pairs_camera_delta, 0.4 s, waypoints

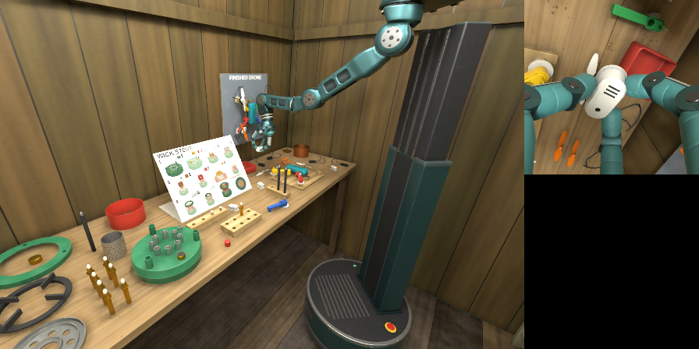R -12 -146 1264, -29 78 55, -62 -59 52, 25, tips 0 -22 152, 17 10 152, -17 10 152. Base. Camera 1352, 1 -92 -40

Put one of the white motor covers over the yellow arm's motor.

position x=+5 y=+6 z=+16 rotation rx=+4.9 ry=-18.6 rz=-16.2 grip=-15 thumb thumb_x=+0 thumb_y=+11 thumb_z=-5 index index_x=-7 index_y=-9 index_z=-4 middle middle_x=+4 middle_y=-8 middle_z=-3
